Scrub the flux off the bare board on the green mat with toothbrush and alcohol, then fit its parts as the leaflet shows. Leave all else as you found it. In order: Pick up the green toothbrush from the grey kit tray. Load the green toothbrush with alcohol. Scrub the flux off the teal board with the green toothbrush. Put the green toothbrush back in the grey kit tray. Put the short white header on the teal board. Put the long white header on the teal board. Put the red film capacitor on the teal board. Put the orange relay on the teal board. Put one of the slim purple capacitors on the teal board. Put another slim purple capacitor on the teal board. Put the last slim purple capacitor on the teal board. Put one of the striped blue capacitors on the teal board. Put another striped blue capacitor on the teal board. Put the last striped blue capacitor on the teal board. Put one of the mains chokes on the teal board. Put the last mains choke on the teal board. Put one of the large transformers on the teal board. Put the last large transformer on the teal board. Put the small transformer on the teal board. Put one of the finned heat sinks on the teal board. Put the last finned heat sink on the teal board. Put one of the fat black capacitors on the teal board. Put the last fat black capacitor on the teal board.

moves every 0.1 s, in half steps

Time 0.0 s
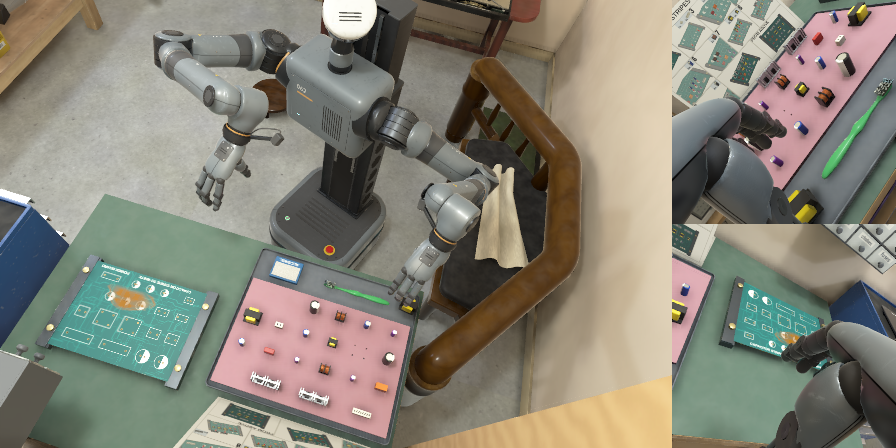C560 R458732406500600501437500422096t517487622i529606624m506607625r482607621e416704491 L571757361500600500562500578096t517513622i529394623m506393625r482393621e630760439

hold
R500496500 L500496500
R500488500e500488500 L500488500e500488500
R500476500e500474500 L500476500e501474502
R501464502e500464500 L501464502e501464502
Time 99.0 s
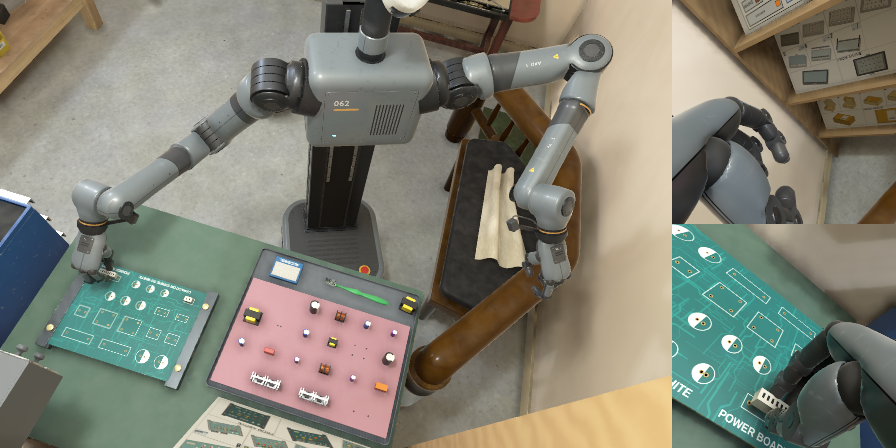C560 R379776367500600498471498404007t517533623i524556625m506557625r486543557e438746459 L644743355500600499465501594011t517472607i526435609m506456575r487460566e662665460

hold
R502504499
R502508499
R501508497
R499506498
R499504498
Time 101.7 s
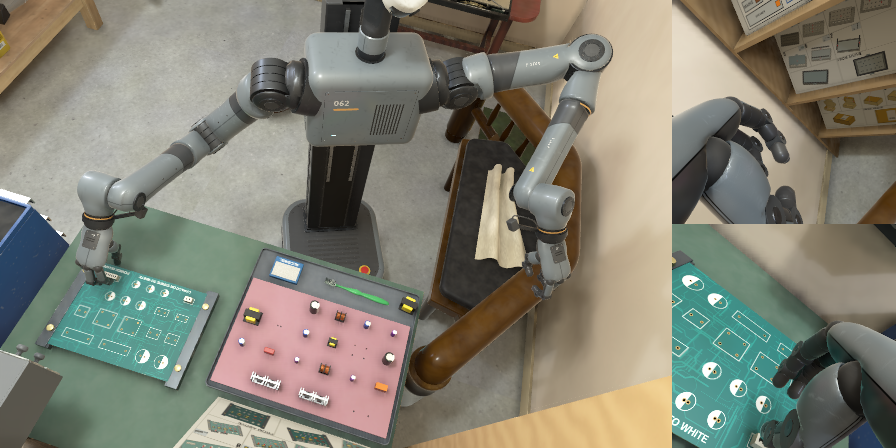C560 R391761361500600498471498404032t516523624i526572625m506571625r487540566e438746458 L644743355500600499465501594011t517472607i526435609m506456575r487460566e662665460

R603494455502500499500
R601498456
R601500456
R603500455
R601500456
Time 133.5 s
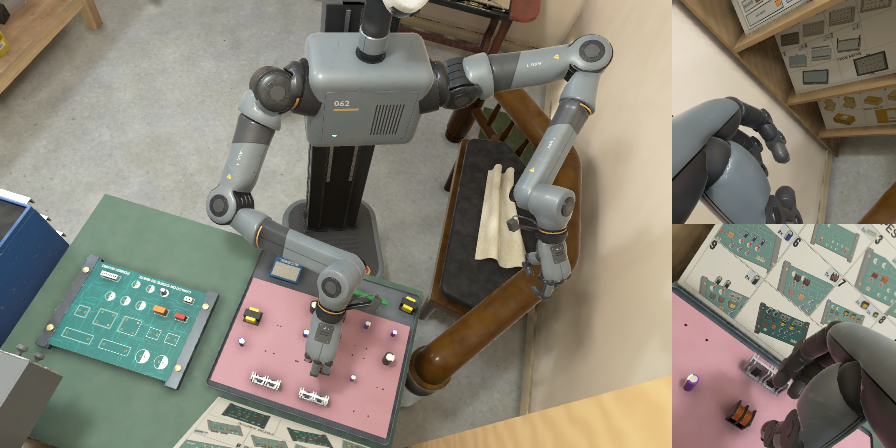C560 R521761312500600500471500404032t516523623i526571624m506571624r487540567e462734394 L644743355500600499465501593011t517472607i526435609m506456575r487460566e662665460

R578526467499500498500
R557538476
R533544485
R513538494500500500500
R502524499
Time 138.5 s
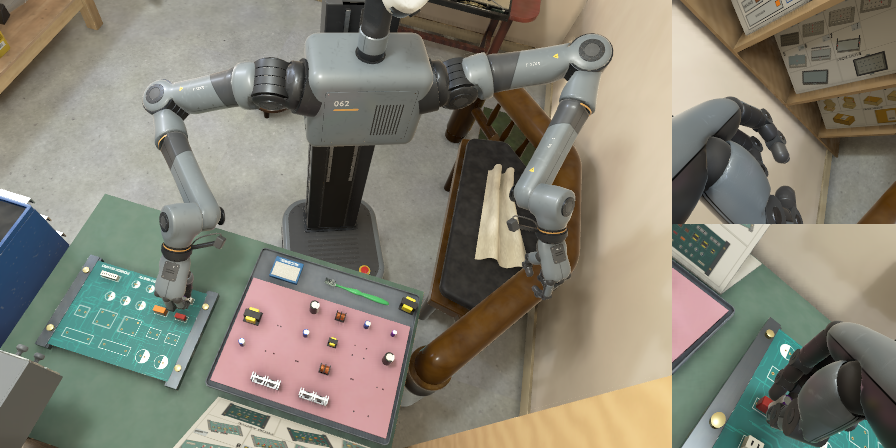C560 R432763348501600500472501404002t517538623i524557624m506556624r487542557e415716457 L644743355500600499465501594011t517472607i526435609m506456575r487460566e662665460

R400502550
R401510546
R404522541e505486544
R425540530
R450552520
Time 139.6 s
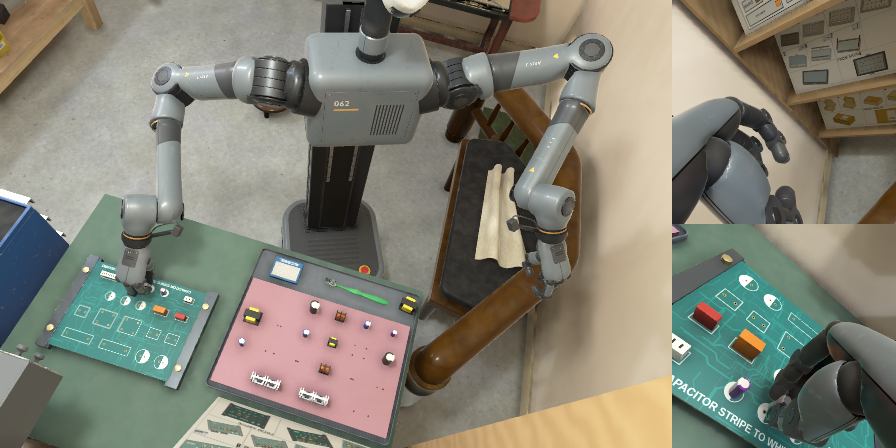C560 R406776360500600501472501404002t517538623i524557624m506556624r487542557e418715472 L644743355500600499465501594011t517472607i526435609m506456575r487460566e662665460

hold
R501504504496502501500
R502508506492502502500
R501508504
R500506500496500501500
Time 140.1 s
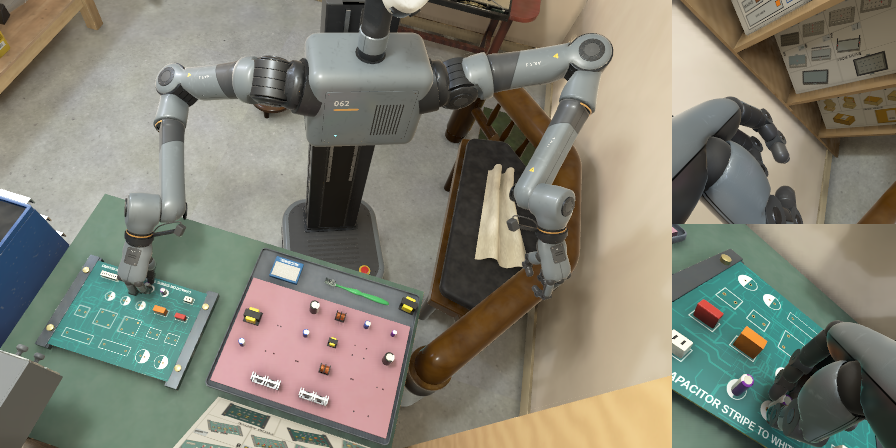C560 R406777360499600497471497404002t517538623i524557624m506556624r487542557e420717474 L644743355500600499465501594011t517472607i526435609m506456575r487460566e662665460

R499506498
R500506500
R500504500
R500504500
hold
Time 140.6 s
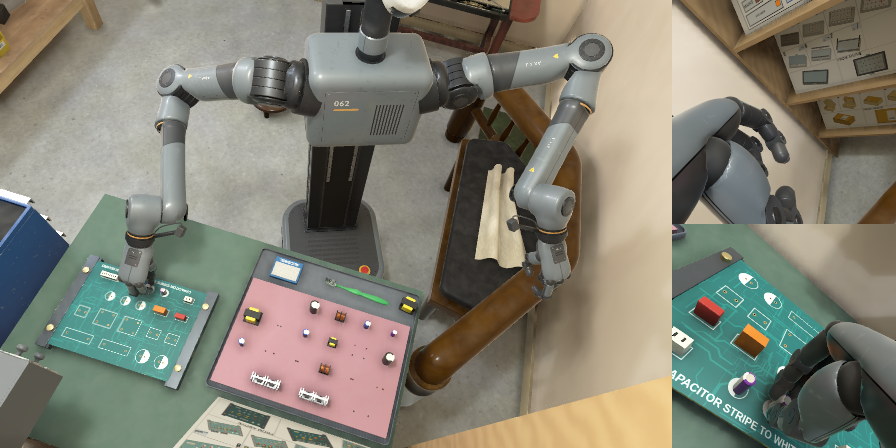C560 R406778360499600497471496404002t517538623i524557624m506556624r487542557e420718474 L644743355500600499465501594011t517472607i526435609m506456575r487460566e662665460

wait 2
R500502500t501507498i500496499m500496498
R500504500t500499500i500499500m500499500
Ri500501500m500501500
Rt500499500i500502500m500502500
Rt500499500i500503500m500503500
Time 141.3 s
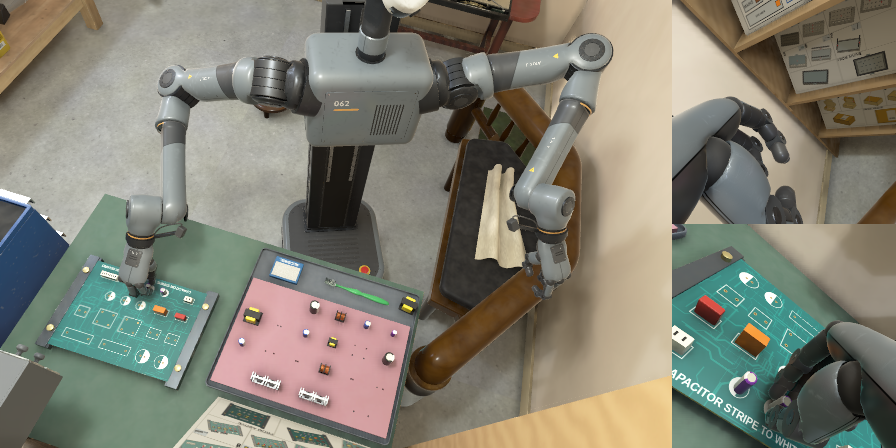C560 R406779360499600496471496404006t517535623i525558625m506557625r487542557e420718474 L644743355500600499465501594011t517472607i526435609m506456575r487460566e662665460

Rt500498500i500503500m500503500
R500490500t500491500i501508500m500509500r500499504
R501474502t500488500i501511500m500512500r500499505
R504450501r500499505
R512434498r500499506
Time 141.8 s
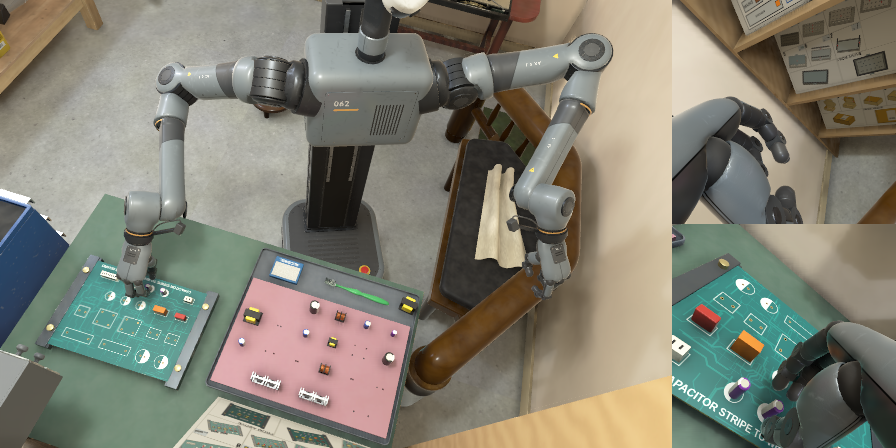C560 R407773360499600496471496404029t517524624i526570625m506570625r487541561e419716475 L644743355500600499465501594011t517472607i526435609m506456575r487460566e662665460

R539430492502500499500e488472495
R570438482r500500503
R587462462
R590484447r500500501
R593496442
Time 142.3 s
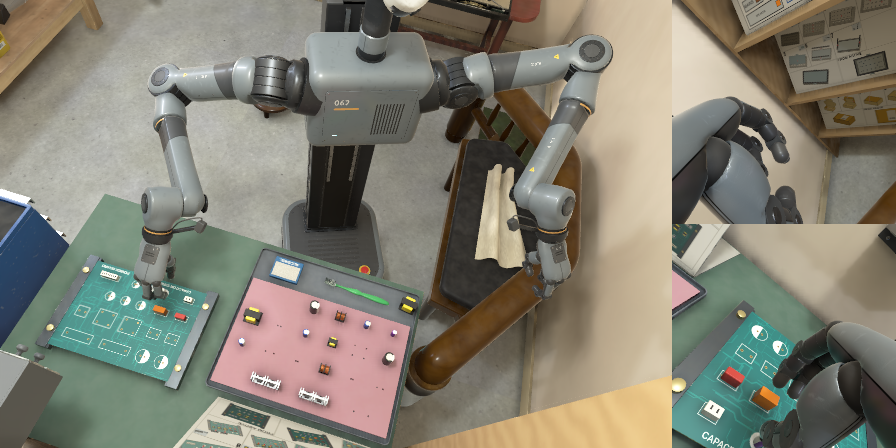C560 R424760353499600497471497404032t517522623i526571625m506571625r487540566e416714467 L644743355500600499465501593011t517472607i526435609m506456575r487460566e662666460

R598500444
R600500450e495508418
R604498457
R604498463
R605498467501500497500
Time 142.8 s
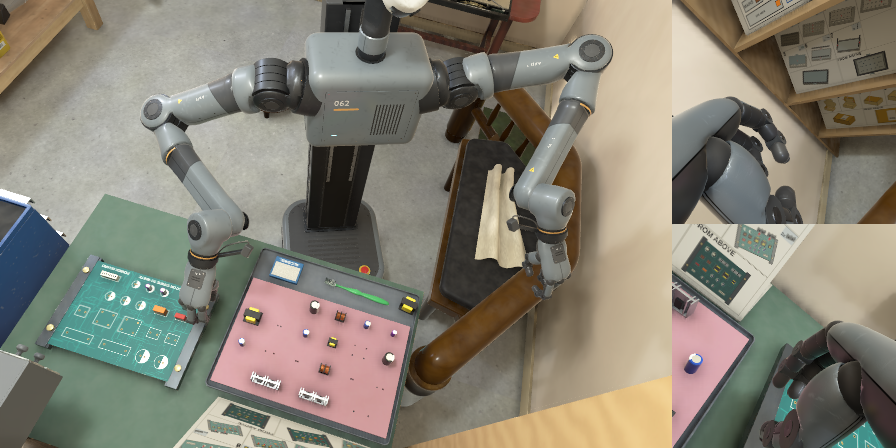C560 R451760339499600497471497404032t517522623i526571625m506571625r487540567e416718445 L644743355500600499465501593011t517472607i526435609m506456575r487460566e662665460

R609500474
R611500480
R611500486
R611500493
R611500499
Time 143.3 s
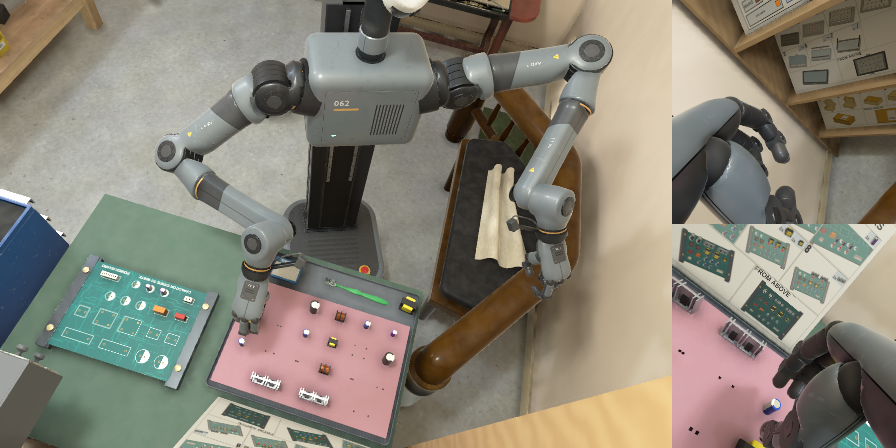C560 R481760334499600498471498404032t517522623i526571625m506571625r487540567e427729424 L644743355500600499465501594011t517472607i526435609m506456575r487460566e662665460

R610500503e558530436
R610500512e561526439
R610500518502498499500
R608500523
R608500525
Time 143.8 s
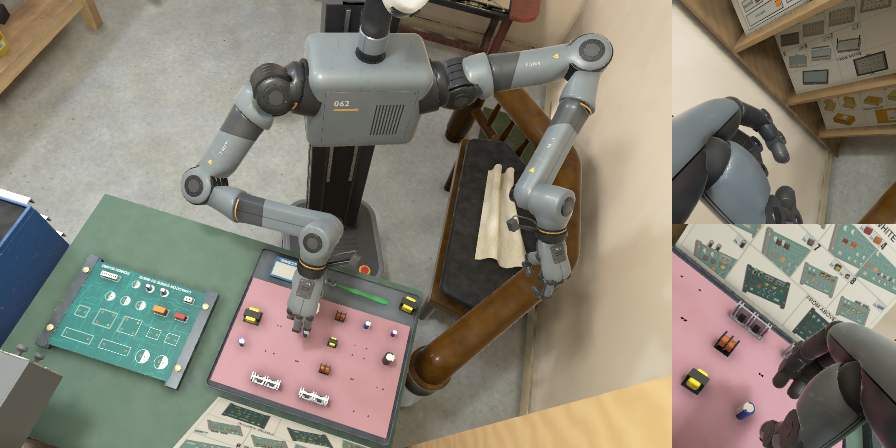C560 R511760337499600499471499404032t517522623i526571625m506571625r487540567e444737408 L644743355500600499465501594011t517472607i526435609m506456575r487460566e662665460

R610500516
R609500501501500497500e586508452
R610500491e589498451
R610500484e595494456
R610504484e595490462
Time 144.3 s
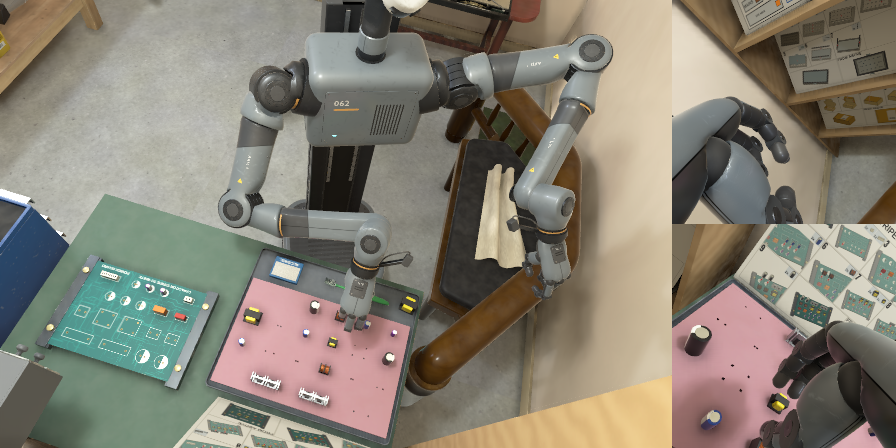C560 R541760337500600500471499404032t517522623i526571625m506571625r487540567e468738396 L644743355500600499465501593011t517472607i526435609m506456575r487460566e662665460

R606512484
R586526486
R566540490
R540544494
R518538497
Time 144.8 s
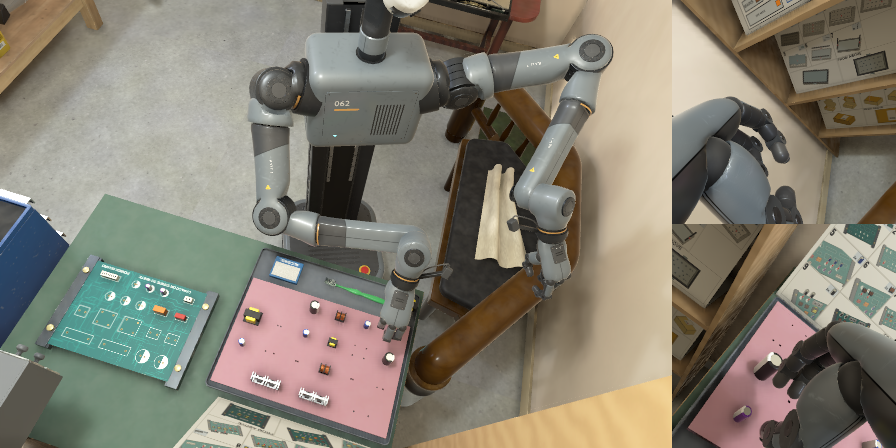C560 R562768334499600500471499404032t517522624i526571625m506571625r487540567e486737392 L644743355500600499465501593011t517472607i526435609m506456575r487460566e662665460

R502524499
hold
R497502499502500499500
hold
hold
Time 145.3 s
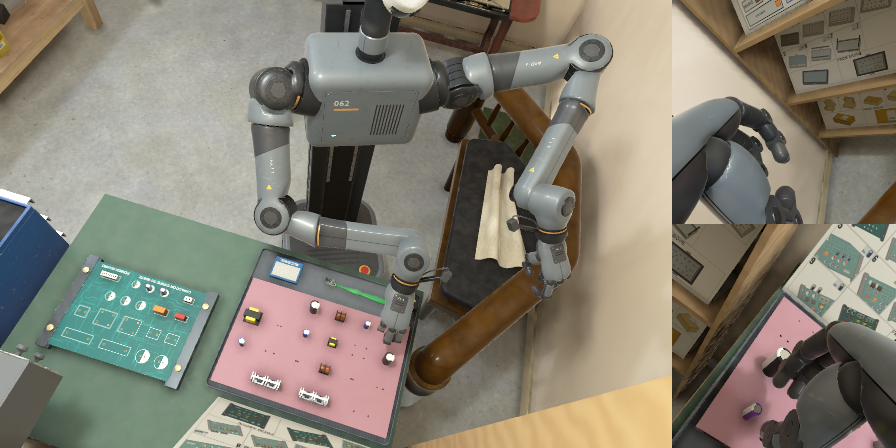C560 R563771334500600500471500404032t517522623i526571625m506571625r487540567e487737393 L644743355500600499465501594011t517472607i526435609m506456575r487460566e662665460

R510520497t500503500i500497500m500497500
R517542495t500505500i500495500m500495500
R513544496m500495500e509502503
R504534499t500504500i500495500m500495500e501502502
R498522501t500504500i500495500m500495500
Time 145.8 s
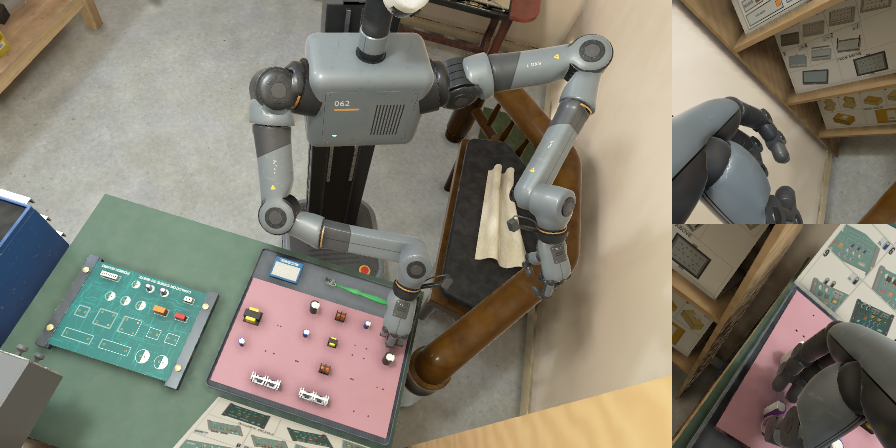C560 R565779333500600500471500404022t517527623i525566625m506566625r487540567e489738393 L644743355500600499465501594011t517472607i526435609m506456575r487460566e662665460

R499512503i500495500m500495500
Rt500504500i500495500m500495500
Rt500504500i500495500m500495500
Rt500504500i500495500m500494500
Rt500504500i499495500m500494500
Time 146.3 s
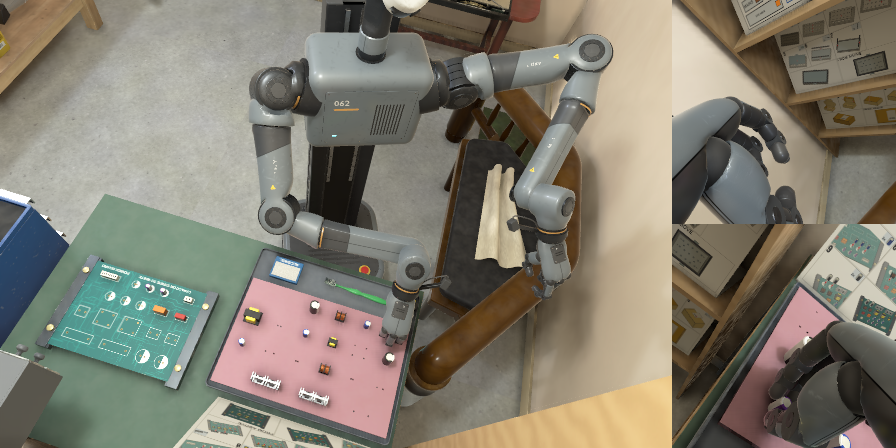C560 R565781333500600500471500404008t517533624i524558625m506557625r487540567e489738394 L644743355500600499465501594011t517472607i526435609m506456575r487460566e662665460

Rt500504500i499494500m500494500
Rt500502499i500498499m500498499
Rt500508497i500497498m500497497r500500498
Rt501515495i500495497m500494496r500500497
Rt501516494i499493497m500493496r500500497
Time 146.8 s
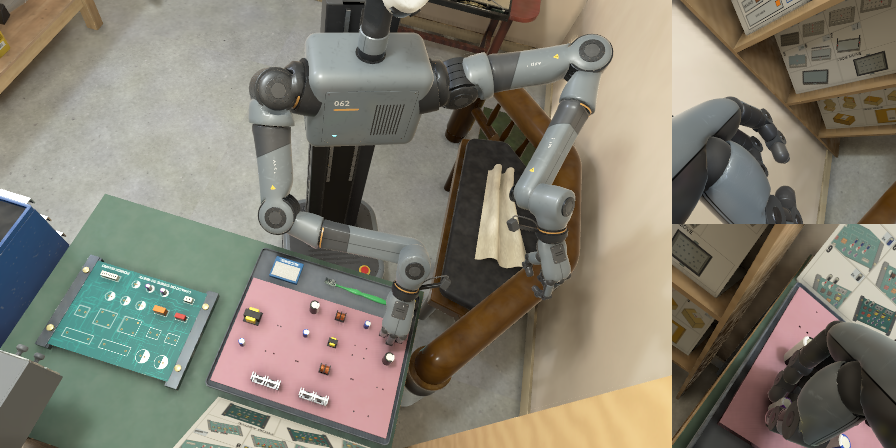C560 R565781333500600500471500404003t517535623i524555624m506555624r487540565e489738394 L644743355500600499465501594011t517472607i526435609m506456575r487460566e662665460

Rt502515495r500500497
Rr500500497
R500492500m500492496r500500497
R500482500r500500497
R500466500
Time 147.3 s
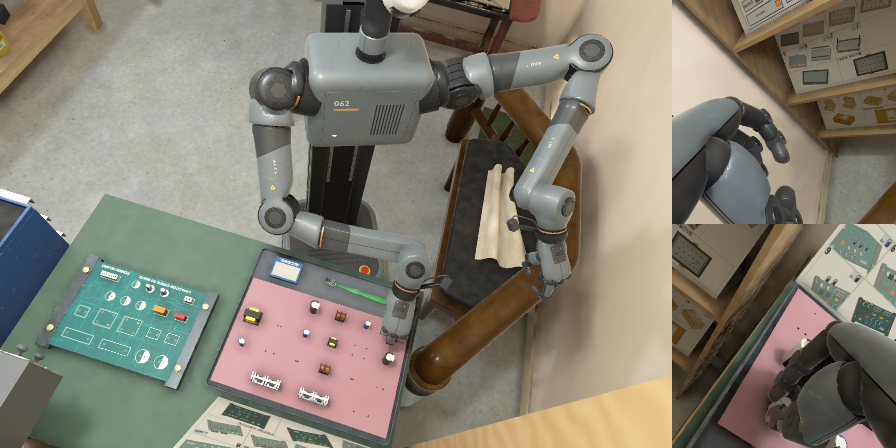C560 R565779333500600500471500404002t517536623i524555624m506555624r487540560e489738393 L644743355500600499465501594011t517472607i526435609m506456575r487460566e662665460

R496452501r500501497
R478440505
R458436507
R428450510r500501499e439500500
R404470515e416506512
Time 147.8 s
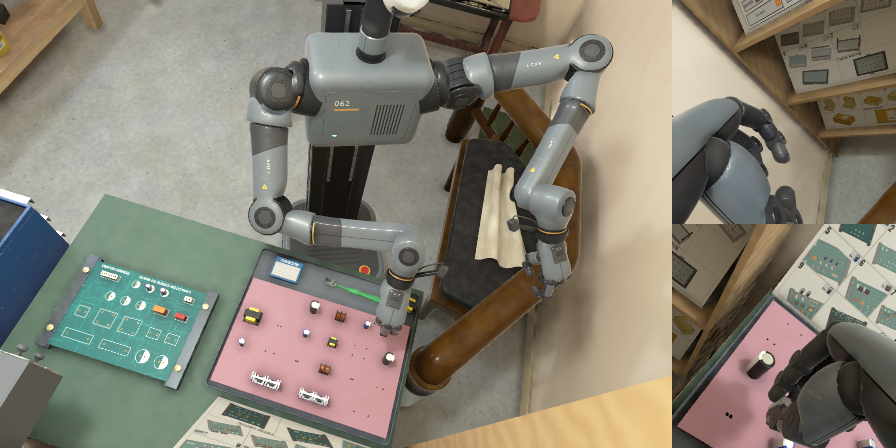C560 R556765335500600500471500404002t517536623i524555624m506555624r487542557e481737392 L644743355500600499465501593011t517472607i526435609m506456575r487460566e662665460

R392486517e407512525
R390496518e406510534
R393500519e406506542
R392502515e407500546
R392502502e412492546
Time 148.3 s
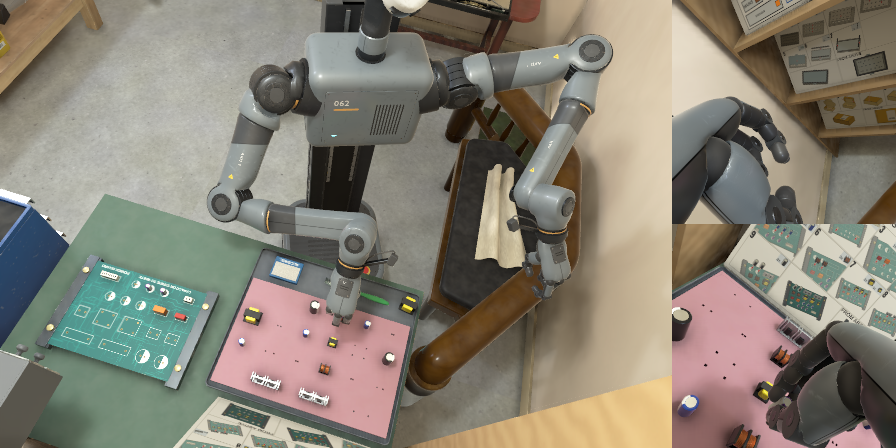C560 R527763339500600500471500404002t517536623i524555624m506555624r487542557e455739402 L644743355500600499465501594011t517472607i526435609m506456575r487460566e662665460

R393502487e419482542
R395500478
R394500477
R391500480
R391500486
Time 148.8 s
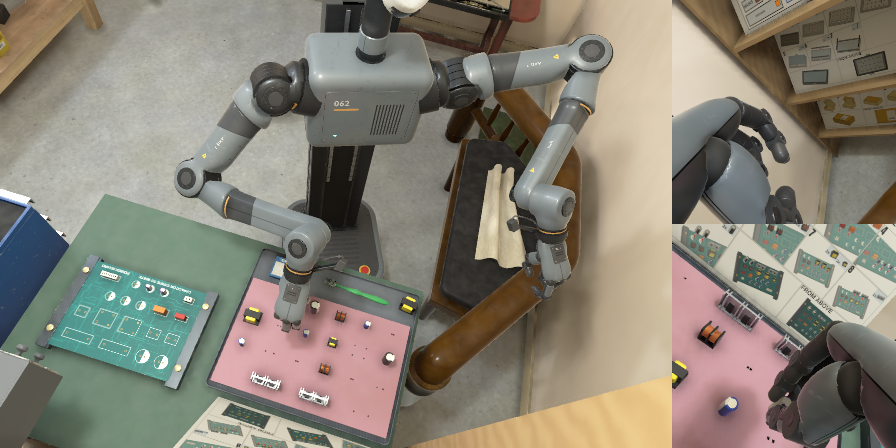C560 R498763335500600501471501404002t517536623i524555624m506555624r487542557e436733415 L644743355500600499465501594011t517472607i526435609m506456575r487460566e662665460

R391498494e436460556
R391500500
R390500505
R390500509
R392498517
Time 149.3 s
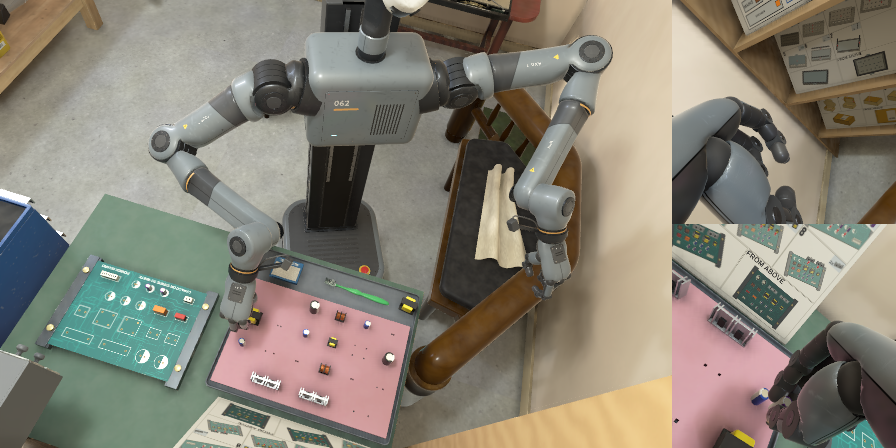C560 R469763335500600500471501404002t517536623i524555624m506555624r487542557e421723432 L644743355500600499465501594011t517472607i526435609m506456575r487460566e662666461

R394500523
R396500528
R397500532
R399500538e483460574
R401500544
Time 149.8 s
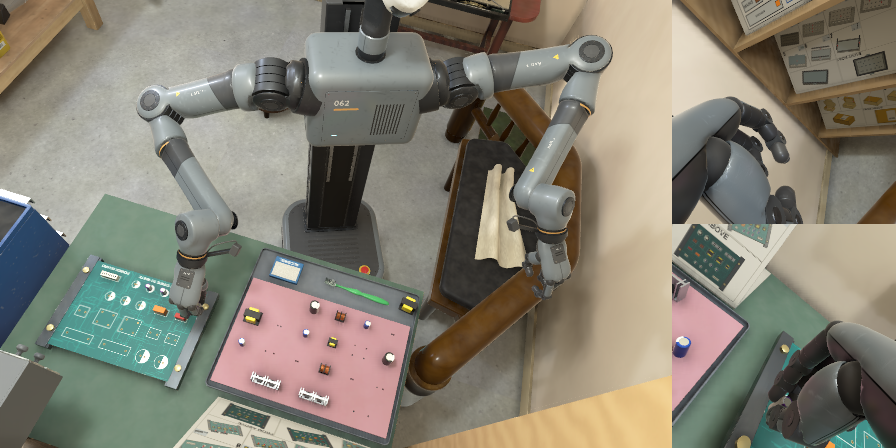C560 R440763344501600500471500404002t517536623i524555624m506555624r487542557e414712452 L644743355500600499465501594011t517472607i526435609m506456575r487460566e662666460

R403500551
R404502555
R407502556
R406502555500498500500
R404510541
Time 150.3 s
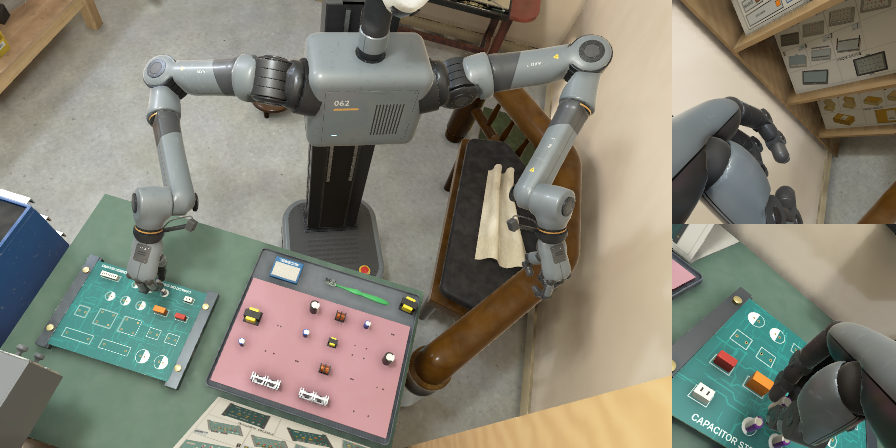C560 R415763358501600500472500404002t517536623i524555624m506555624r487542557e416708472 L644743355500600499465501594011t517472607i526435609m506456575r487460566e662666460

R403522524
R423540514
R448552508
R474548504e500508492
R492534502
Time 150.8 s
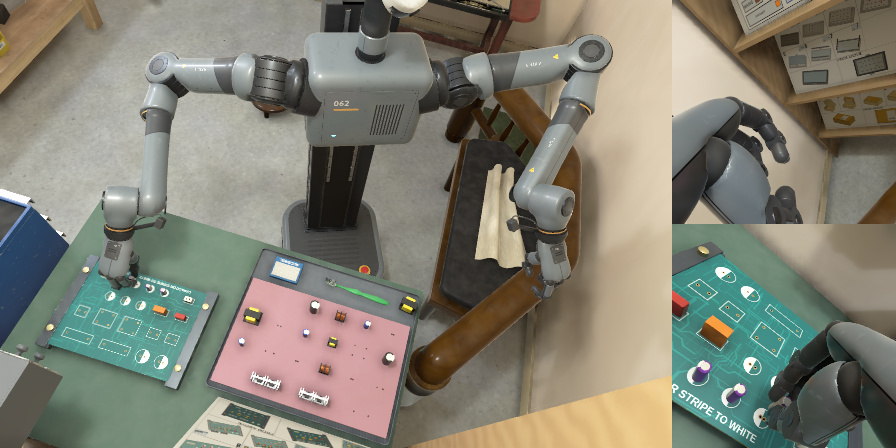C560 R397773362501600500472500404002t517536623i524555624m506555624r487542557e416708473 L644743355500600499465501594011t517472607i526435609m506456575r487460566e662665460

R500516500
hold
hold
hold
R503506501500500506500
